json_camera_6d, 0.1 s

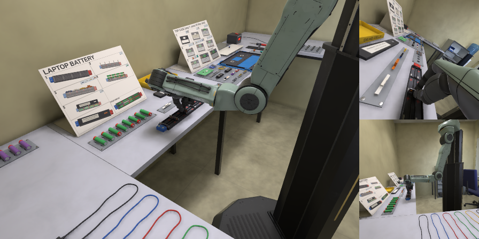R 17 -57 1096, 8 71 70, 73 -52 44, 0, tips 19 48 148, 22 62 150, 8 54 76, -14 52 68. Base. Camera 1334, -2 -84 -54
{"arm": {"position": [0.017, -0.057, 1.096], "rotation": [-0.678, -0.477, 0.559, 0.731, -0.517, 0.445], "gripper": 0.000, "thumb": [0.019, 0.048, 0.148], "index": [0.022, 0.062, 0.150], "middle": [0.008, 0.054, 0.076], "ring": [-0.014, 0.052, 0.068]}, "base": [0.000, 0.000, 0.000]}

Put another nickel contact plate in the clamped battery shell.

{"arm": {"position": [0.016, -0.055, 1.096], "rotation": [-0.678, -0.476, 0.560, 0.731, -0.517, 0.445], "gripper": 0.000, "thumb": [0.021, 0.065, 0.142], "index": [0.025, 0.044, 0.143], "middle": [0.008, 0.055, 0.076], "ring": [-0.014, 0.052, 0.068]}, "base": [0.000, 0.000, 0.000]}
